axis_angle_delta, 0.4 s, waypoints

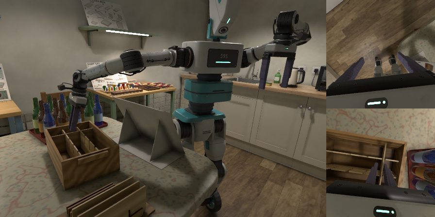R -2 -775 868, 7 -25 -97, -96 -27 0, 22. L 439 37 1129, 0 0 -100, 0 -100 0, 128. Base. Camera 994 -726 1250, -87 39 -28, 40 92 4

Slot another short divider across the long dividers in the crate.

right position: 15.7 3.0 1.8; rotation: -0.05 -0.14 0.99 2.5
left position: 0.0 0.0 0.0
base: 0.0 0.0 0.0
